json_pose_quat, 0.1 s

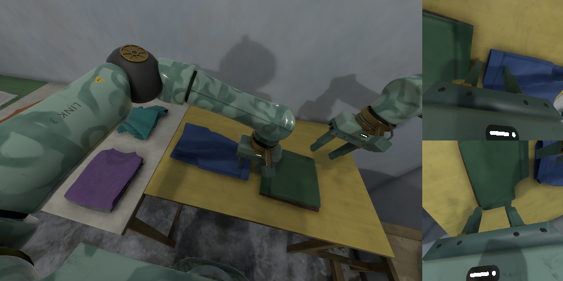R 515 -257 895, 0 26 -97, 9 96 26, 51. L 456 -50 825, 0 9 -100, 6 99 9, 46. Base. Camera 186 16 1264, 62 14 -77, 21 -98 0
{"right": {"position": [0.515, -0.257, 0.895], "rotation": [0.005, -0.047, -0.990, -0.131], "gripper": 0.051}, "left": {"position": [0.456, -0.050, 0.825], "rotation": [0.000, -0.031, -0.998, -0.046], "gripper": 0.046}, "base": [0.000, 0.000, 0.000]}

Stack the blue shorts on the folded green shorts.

{"left": {"position": [0.459, -0.049, 0.824], "rotation": [0.000, -0.032, -0.998, -0.045]}}
